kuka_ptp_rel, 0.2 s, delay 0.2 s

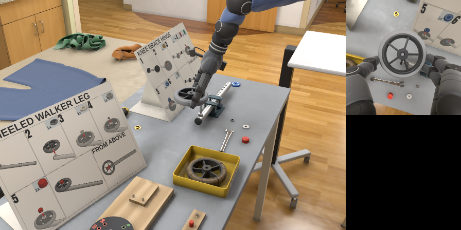R joints 118 47 -118 111 -61 5 -144, 803 -234 967, 28 17 -94, 47 -88 -2, 111, tips 0 -71 176, 15 66 178, -15 59 178. Torso joints 603. Base. Camera 116 740 1585, 55 -66 -51, -77 -64 1

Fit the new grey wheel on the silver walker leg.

PTP_REL {A1 0.16, A2 0.15, A3 -0.33, A4 0.13, A5 0.20, A6 -0.03, A7 -0.08}
GRIP(96.5)
